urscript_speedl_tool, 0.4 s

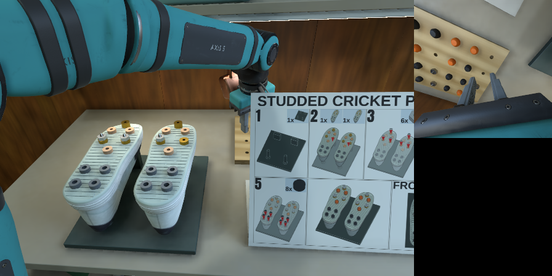R 104 387 641, 2 98 19, -86 12 -50, 31. Base. Camera 478, -3 55 83, 100 5 0

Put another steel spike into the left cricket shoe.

speedl(in_tool([0.040, -0.220, 0.077, -0.04, 0.02, -0.57]), a=5)
rq_move(182)
set_base([0.000, 0.000, 0.000])
